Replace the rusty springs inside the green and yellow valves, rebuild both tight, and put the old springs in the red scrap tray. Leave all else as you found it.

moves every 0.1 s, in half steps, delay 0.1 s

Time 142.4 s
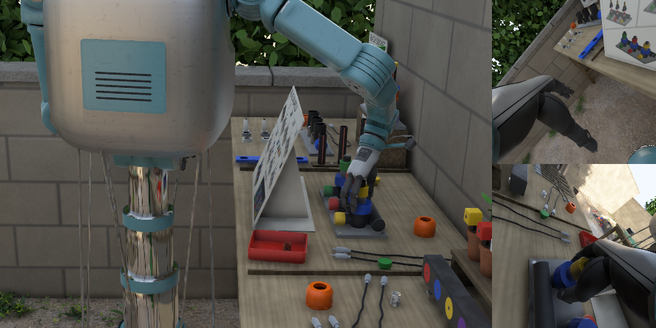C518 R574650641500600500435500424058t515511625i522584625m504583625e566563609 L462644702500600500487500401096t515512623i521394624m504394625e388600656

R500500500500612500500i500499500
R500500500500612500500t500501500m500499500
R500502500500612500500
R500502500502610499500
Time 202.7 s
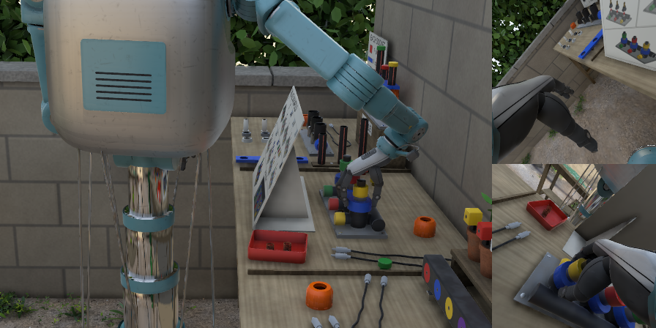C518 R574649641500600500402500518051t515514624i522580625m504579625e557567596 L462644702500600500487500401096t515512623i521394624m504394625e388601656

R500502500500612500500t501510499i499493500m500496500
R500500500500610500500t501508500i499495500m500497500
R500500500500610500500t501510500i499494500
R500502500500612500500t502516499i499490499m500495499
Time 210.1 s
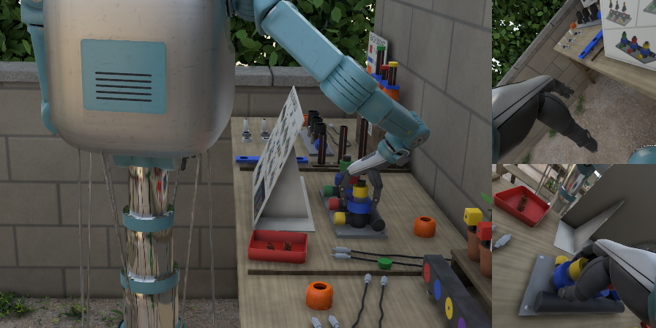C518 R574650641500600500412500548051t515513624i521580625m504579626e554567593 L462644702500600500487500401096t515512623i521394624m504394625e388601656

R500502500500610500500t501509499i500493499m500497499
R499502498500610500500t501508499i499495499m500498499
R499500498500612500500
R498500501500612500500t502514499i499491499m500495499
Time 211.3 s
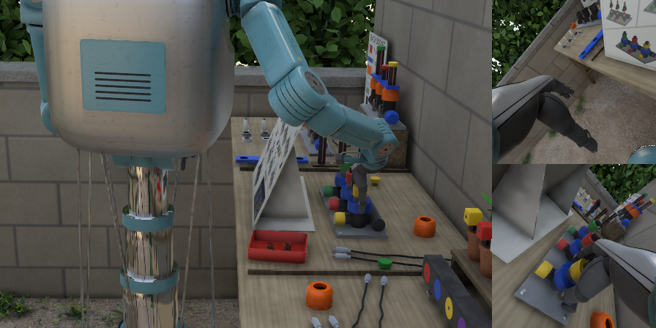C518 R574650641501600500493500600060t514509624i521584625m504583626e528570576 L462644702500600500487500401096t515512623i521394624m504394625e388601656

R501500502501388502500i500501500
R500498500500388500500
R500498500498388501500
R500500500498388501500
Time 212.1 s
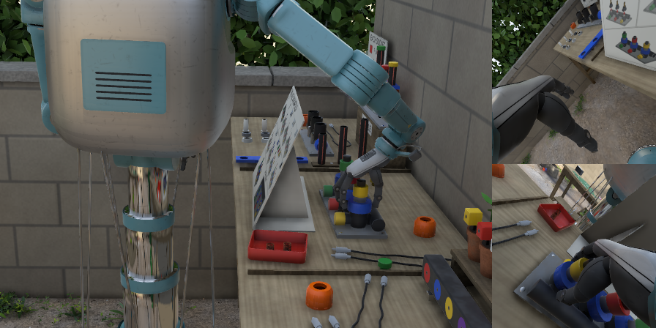C518 R574650641500600500401500484063t515508624i521586625m504586626e561565600 L462644702500600500487500401096t515512623i521394624m504394625e388601656

R501498502500390500500t500505500i500495500m501495500
R501498502500390500500
R500500500500414500500t500505500i500495500m500495500
R500500500500460500500t500504500i499500500m500496500
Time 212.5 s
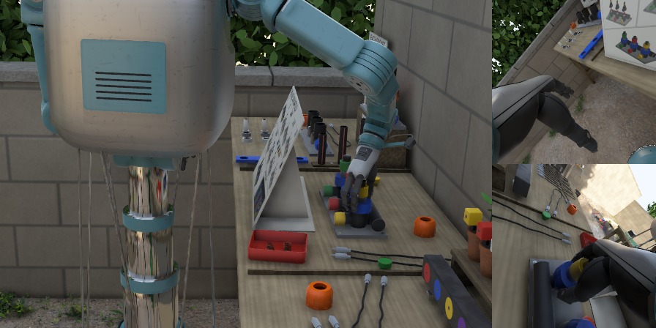C518 R574650641500600500444500417056t515511624i521582625m504582626e568561610 L462644702500600500487500401096t515512623i521394624m504394625e388601656

R500500500500516500500t500508499i499494499m500497499
R500502500500568500500t501526496i499482498m500492498
R498502501500600500500t504542488i499471494m500485496
R498500501500612500500t504545485i499470493m500484496
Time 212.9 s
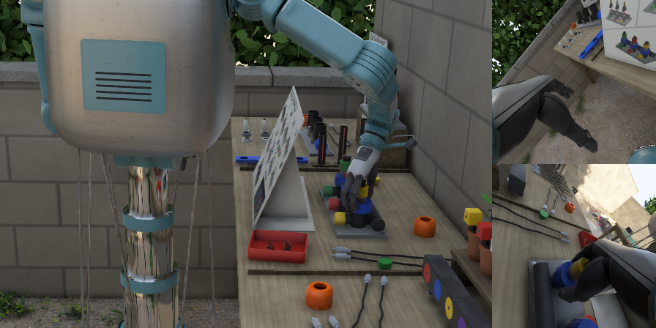C518 R574650641500600500427500432052t515514624i521581625m504580625e568561610 L462644702500600500487500401096t515512623i521394624m504394625e388601656

R498500501502612501500t504542486m501484496
R499500502502612499500t503537490i499475495m501487497
R499500502500612500500t502529493i499479496m501489498
R499502502500610500500t501522496i499485498m501492499
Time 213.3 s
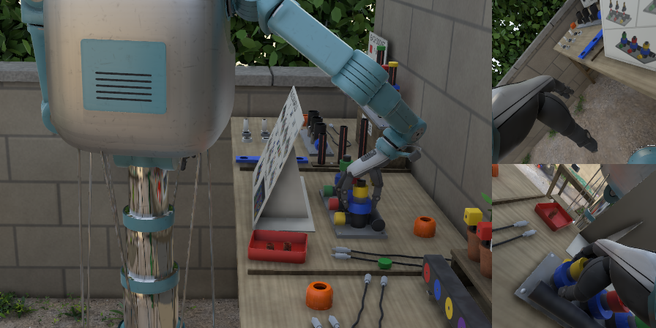C518 R574650641500600500400500509051t515514624i521580625m504579625e561565600 L462644702500600500487500401096t515512623i521394624m504394625e388601656

R499502502500610500500t500515498i499489499m500494499
R501502502500610500500t500512498i500492499m500496499
R500502500502610499500t500509499i500494499m500497499
R500502500501612498500t500507500i500495500m501498500e411506440
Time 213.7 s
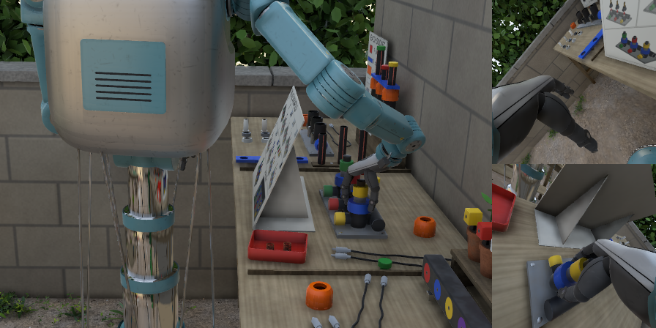C518 R574650641499600500439500579052t515513624i522580625m504579625e547569586 L462644702500600500487500401096t515512623i521394624m504394625e388601656

R500502500499612498500t500512499i499493499m500496499
R500502500500610500500t501519498i499488499m500494499e406510462
R501500502502586499500t502528494i499482497m500490498e416520482
R501498502502544499500t503531494i499480497m501489498
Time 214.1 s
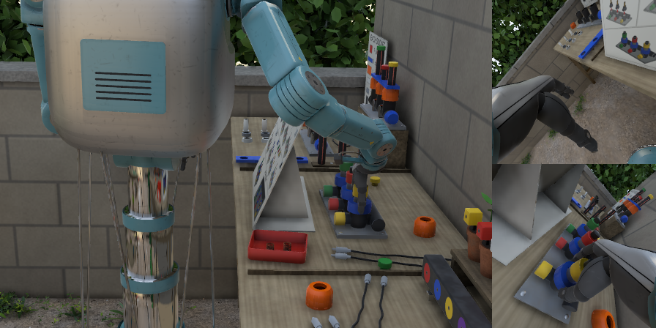C518 R574650641500600500514500599052t515513624i522580625m504580625e528570575 L462644702500600500487500401096t515512623i521394624m504394625e388601656

Rt503529494
Rt502526495i498483497m501491498
Rt502522496i498486498m500493498
R500500500t501512499i499493499m500496499
Rt500501500i501500500m500499500
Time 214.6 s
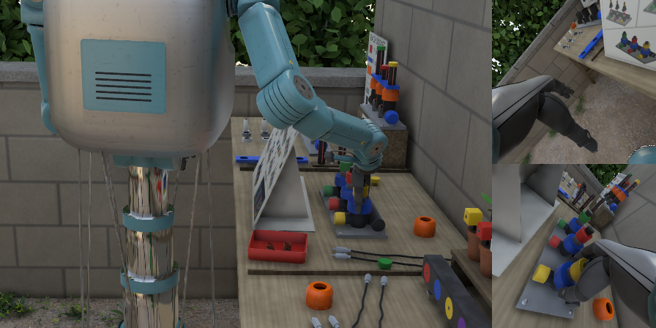C518 R574650641500600500525500597052t515513624i522580625m504579625e522572575 L462644702500600500487500401096t515512623i521394624m504394625e388601656

R500500500500498500500t500499500i501501500m500501500
Rt500499500i500501500m500502500
R500502500500474500500t500499500i500502500m500502500
R500502500500432500500t500498500i500503500m500503500e562488514
R500500500500402500500t500495500i500505500m500505500
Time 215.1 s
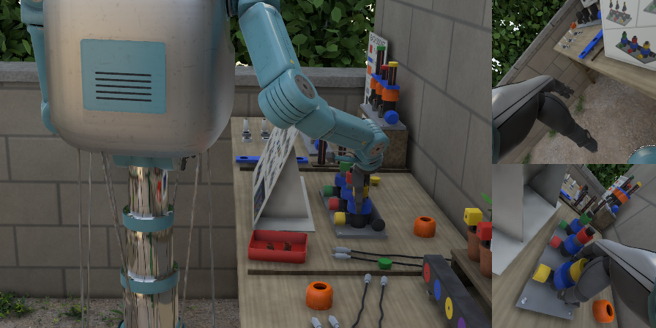C518 R574650641501600500518500598056t515510625i522582625m504581625e524571575 L462644702500600500487500401096t515512623i521394624m504394625e388601656

R502498501501390502500t500497500i499503500
R500500500500388500500
R500500500500388500500t500501500
R500500500498388501500
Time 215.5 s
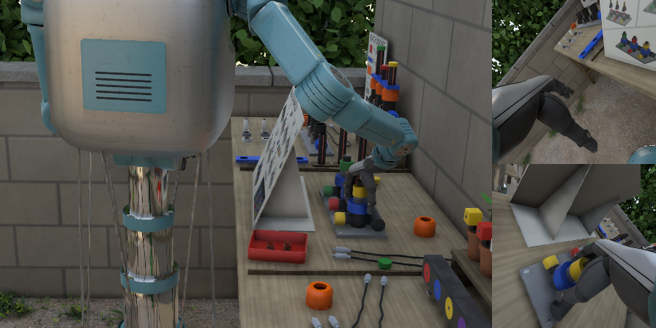C518 R574650641500600501444500583064t515507625i522586625m504586625e543569583 L462644702500600500487500401096t515512623i521394624m504394625e388600656

R500498500498388501500
R500500500498388501500
R500500500500390500500
R502500499500390500500
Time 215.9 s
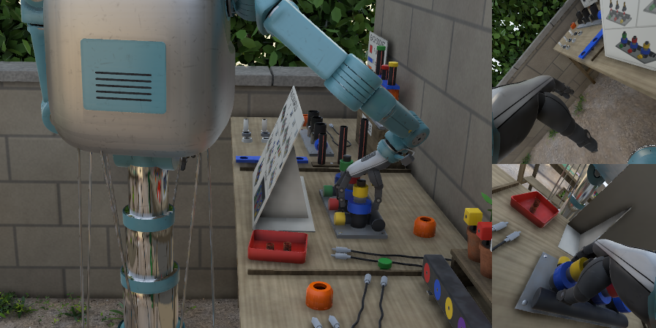C518 R574650641500600500403500525063t515508625i521586625m504586625e558566597 L462644702500600500487500401096t515512623i521394624m504394625e388600656

R500500500500388500500
R500500500500390500500t500504500i500495500m500495500
R500500500500390500500
R500498500500414500500t500504500i500495500m500495500
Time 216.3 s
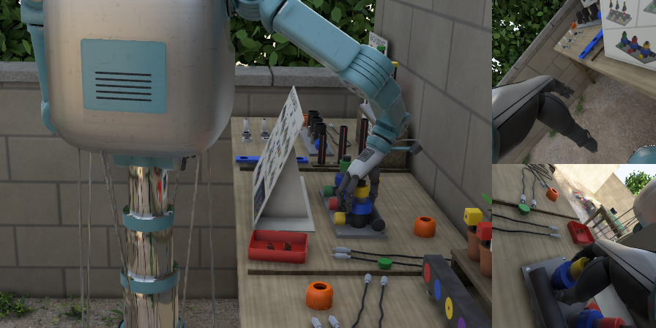C518 R574650641500600500422500437062t515508625i521585625m504585625e566563608 L462644702500600500487500401096t515512623i521394624m504394625e388600656

R501498502500460500500t500504500i500499500m500496500
R500500500500516500500t500499500m500499500
R500502500500568500500t501517498i499489499m500494499
R500502500500600500500t503535492i499477496m500488497
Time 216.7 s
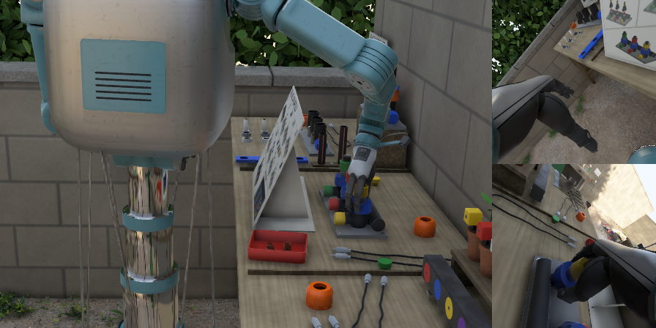C518 R574650641500600500447500415055t515511625i521582625m504581626e568561611 L462644702500600500487500401096t515512623i521394624m504394625e388600656

R498502501500612500500t504547484i499468492m501483495
R498500501500612500500t504542487i499471493m501485496
R498500501500612500500t503538489i499473494
R498500501500612500500t502531493i498478496m500488498
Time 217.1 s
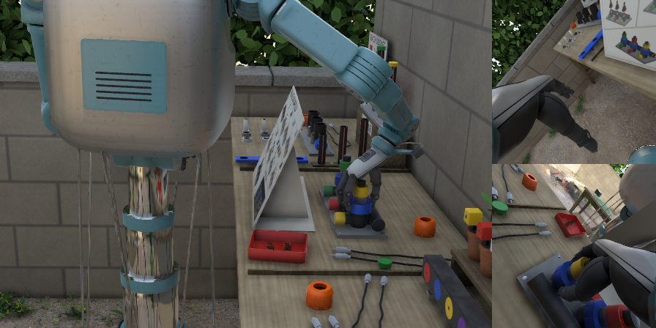C518 R574650641500600500403500477050t515514624i522580625m504579625e563564603 L462644702500600500487500401096t515512623i521394624m504394625e388600656

R498500501500610500500t502524495i498483497m500491498
R498502501500610500500t501516497i498488498m500493499
R499502502500610500500t501512498i499491499m501495499
R501500502500610500500t501510499i499493499m501496499e418508436
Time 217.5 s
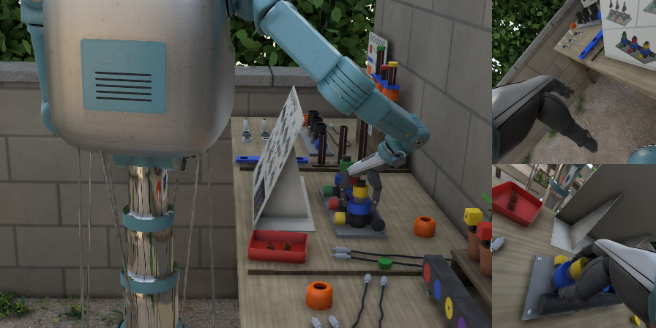C518 R574651641500600500418500557051t515513624i522580625m504579625e551568590 L462644702500600500487500401096t515512623i521394624m504394625e388600656

R500500500499612498500t501508500i499495500m500498500
R500502500499612498500t501510500i499494500m500497500
R499500498502610499500t501516498i499490499m500495499
R500500500502586499500t501508499i500495499m500497499e420516481
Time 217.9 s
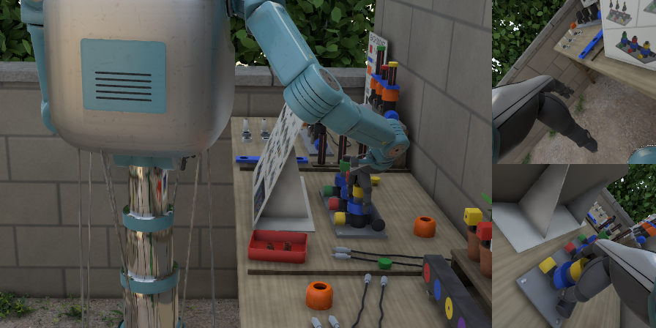C518 R574651641500600499486501599053t515512624i522580626m504579625e533570577 L462644702500600500487500401096t515512623i521394624m504394625e388600656

R500500500500542500500t500499500i500499500m500499500
R501500502500510500500t500498500i500501500m500501500
Rt500498500i500501500m500501500
R500500500500474500500t500498500i500502500m500502500
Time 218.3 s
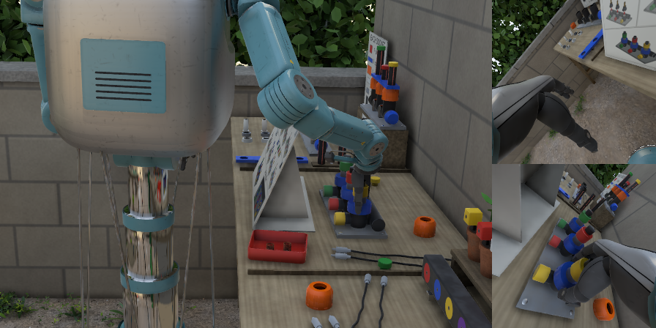C518 R574651641500600500525500597055t515511624i522581626m504580626e522572575 L462644702500600500487500401096t515512623i521394624m504394625e388600656

R499502498500432500500t500497500i500503500m500503500e562488514
R500502500500400500500t500497500i500504500m501505500
R501500502500390500500i499503500
R501498502500388500500t501500500
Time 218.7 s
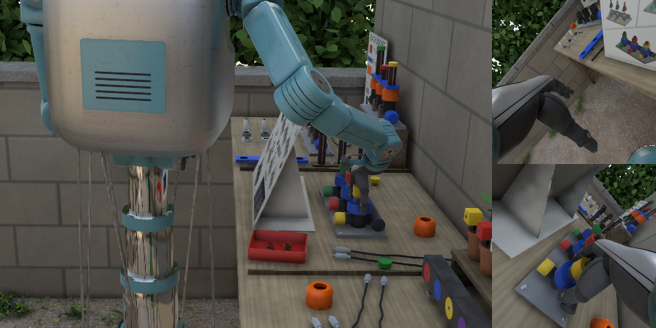C518 R574651641500600500482500598061t515508624i522584626m504583625e533570578 L462644702500600500487500401096t515512623i521394624m504394625e388600656

R500498500500388500500m500501500
R500500500498388501500
R500500500498388501500
R500500500498388501500
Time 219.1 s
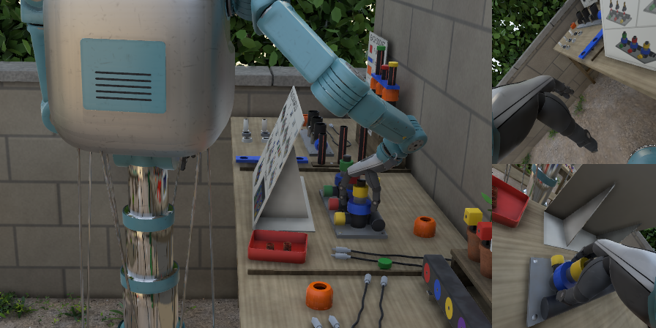C518 R574651641500600501416500554063t515508624i521586626m504586625e552568590 L462644702500600500487500401096t515512623i521394624m504394625e388600656

R500500500500388500500
R502500499500390500500
R502500499500390500500
R500500500499390498500t500505500i500495500m500495500
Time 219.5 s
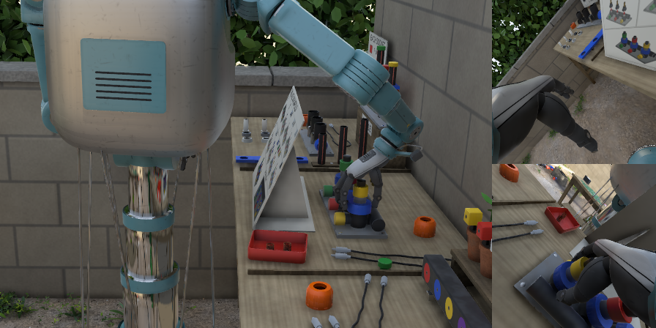C518 R574651641500600501401500484063t515508624i521586625m504586625e563565604 L462644702500600500487500401096t515512623i521394624m504394625e388600656

R498500501500390500500
R500500500498414501500t500505500m500495500
R500500500500458500500t500504500i501500500m500495500
R500500500500514500500t500508499i500495499m500497499
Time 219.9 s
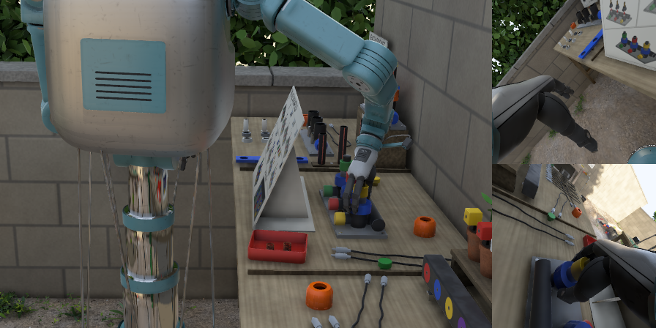C518 R574651641500600500448500414056t516511624i521582626m504582625e568561611 L462644702500600500487500401096t515512623i521394624m504394625e388600656

R500500500500564500500t501526496i499483498m500492498
R500500500500594500500t503543488i499472494m500486496
R498500501500602500500t504546485i499470493m500484496
R498500501500602500500t504547483i499468491m500481495
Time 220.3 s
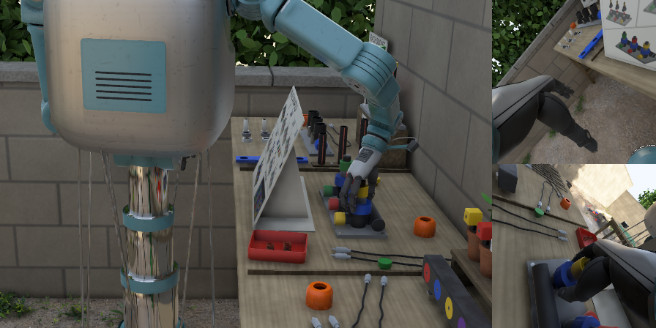C518 R574651641500600500422500438051t515514624i521580625m504580625e566562609 L462644702500600500487500401096t515512623i521394624m504394625e388600656

R498500501500602500500
R499500502500602500500t504542486i499472493m501483496
R499500502502600499500t503535490i499476495m501486497
R499500502502600499500t502528494i499481497m501489498
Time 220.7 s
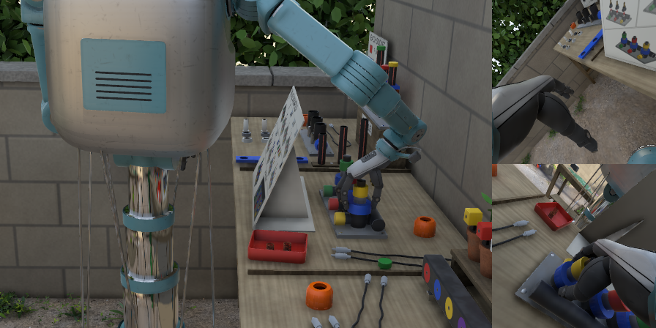C518 R574651641500600500400500509050t515515625i522580625m504580625e560566599 L462644702500600500487500401096t515512623i521394624m504394625e388600656

R499500502500600500500t501520496i498486498m500492498
R499500502500602500500t501514498i498491499m500494499
R501500502500602500500t501511499i499493500m500495500e425508440
R500500500502594499500t501512499
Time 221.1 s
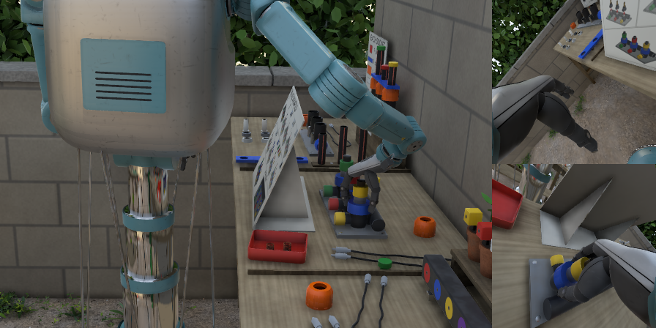C518 R574651641500600500433500574052t516513624i521580625m504580625e546569586 L462644702500600500487500401096t515512623i521394624m504394625e388600656

R500500500502582499500t501521497i499488499m500493499
R500500500500570500500t502533493i499481496m500489497
R500500500500562500500t503541488i499475494m500485496
R502500501500554500500t505540489
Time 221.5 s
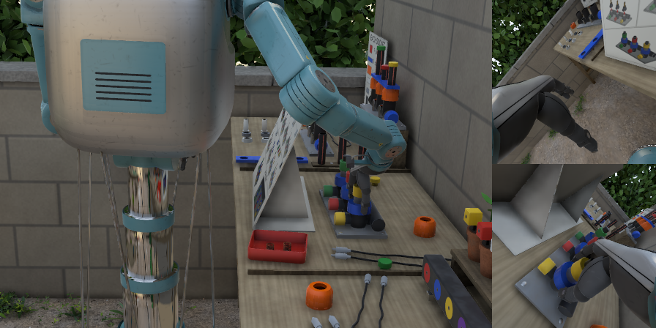C518 R574651641500600500489500599052t514513624i522579626m504580626e532570577 L462644702500600500487500401096t515512623i521394624m504394625e388601656

R502500501500548500500t507539489
R504498501500536500500t510535492i497479496m500487497
Rt512529494i496483497m500489497
R504500501499506498500t514521497i496489498m500492498
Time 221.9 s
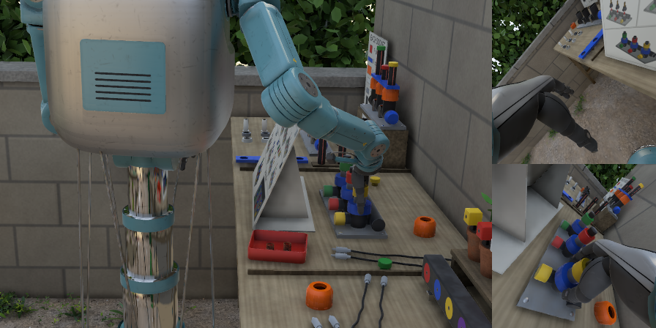C518 R573651641500600500522500597050t507514624i524578625m504579626e524571574 L462644702500600500487500401096t515512623i521394624m504394625e388601656

Rt515517499i496492499m500494499
Rt513513499i496494499m500495499
R504500499t505507500i498497500m500497500
Rt496501499i502499500m500501500
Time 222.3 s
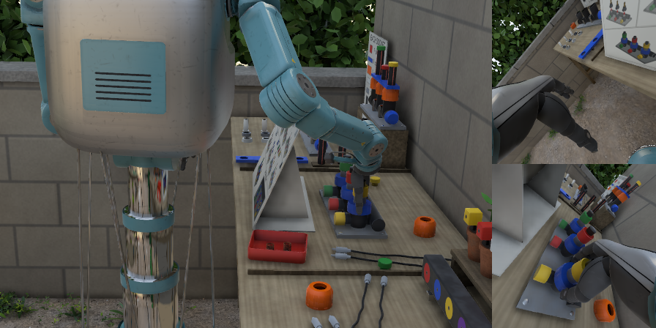C518 R574651641501600500524499597052t512512624i522579626m504579626e523571574 L462644702500600500487500401096t515512623i521394624m504394625e388601656

Rt495500499i502500500
Rt497499500m500502500
R500500500t498499500i501501500m500503500
Rt499498500i501502500m500503500
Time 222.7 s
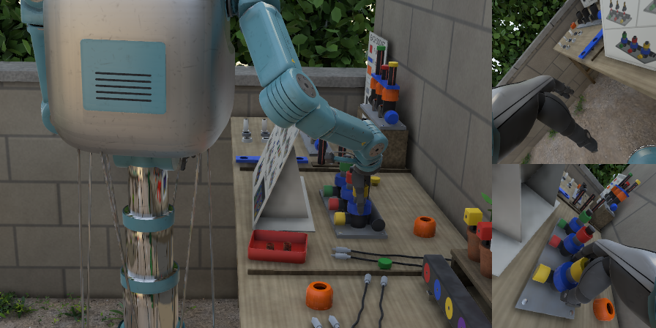C518 R574651641500600500525499597054t509511624i524580626m504580626e523571574 L462644702500600500487500401096t515512623i521394624m504394625e388601656

Rt502493500i499508500m500508500
Rt504493500i498509500m500508500
Rt505496501i497506500m500505500
Rt504499500
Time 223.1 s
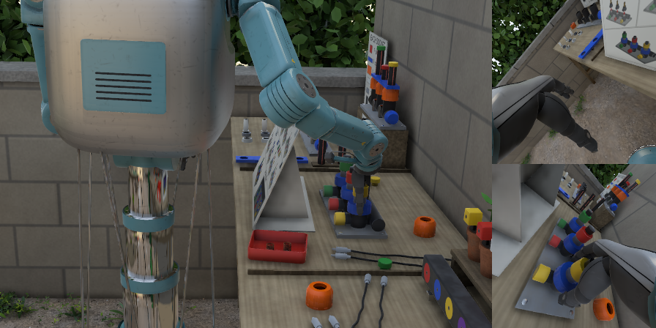C518 R574651641500600500525500597069t511504624i523588626m504589626e523571574 L462644702500600500487500401096t515512623i521394624m504394625e388601656

R500492500t503497500i499503500m500503500
R500474500e487500497
R500450500e472506497
R498428501t501499500e471500492
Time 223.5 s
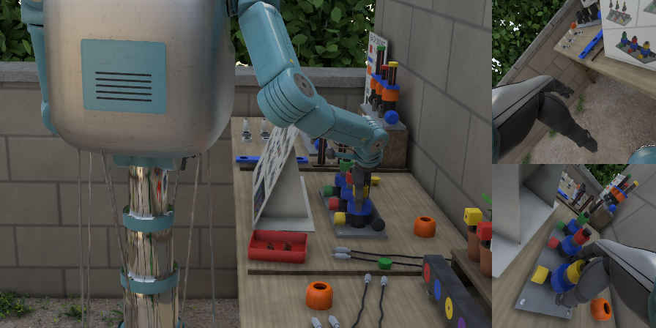C518 R574647641500600500525500597075t514502624i521592626m504591626e522571574 L462644702500600500487500401096t515512623i521394624m504394625e388601656

R499420498e485484483
R501428496
R505440482501496502500
R510452460501492502500e498466478
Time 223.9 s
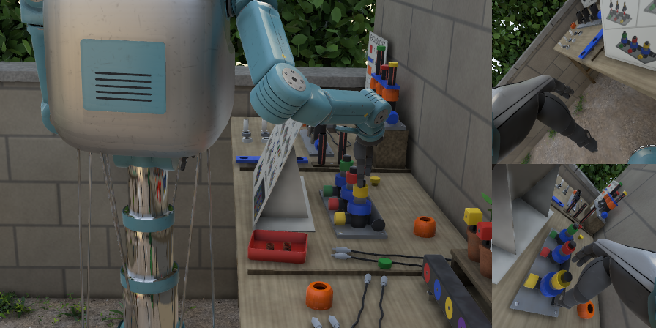C518 R574631640500600500525500597076t515501624i521592626m504592626e518568571 L462644702500600500487500401096t515512623i521394624m504394625e388601656

R514458440500490500500e482486488
R518458429500488500500e473508499
R513462436500490500500e477518506
R511474456500492500500e486518510
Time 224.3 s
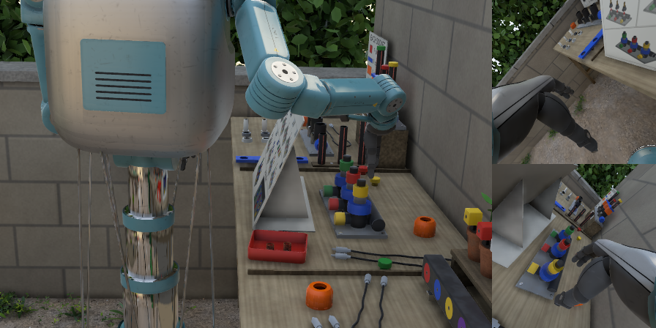C518 R577621627500600500517500599076t515501624i521592626m504592626e515565568 L462644702500600500487500401096t515512623i521394624m504394625e388600656

R506486476e493518512
R503494489e497516511
Re498510507
hold
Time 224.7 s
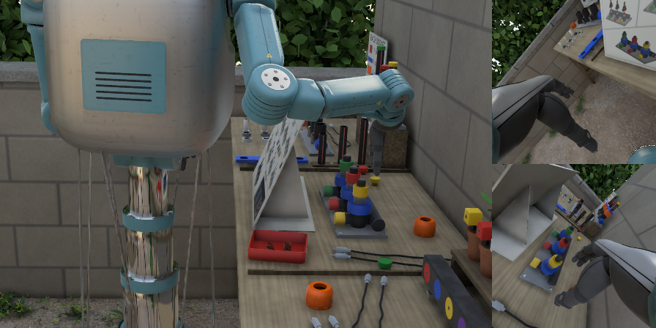C518 R578619622500600501514499599076t515501624i521592626m504592626e513569571 L462644702500600500487500401096t515512623i521394624m504394625e388600656

hold
hold
hold
hold
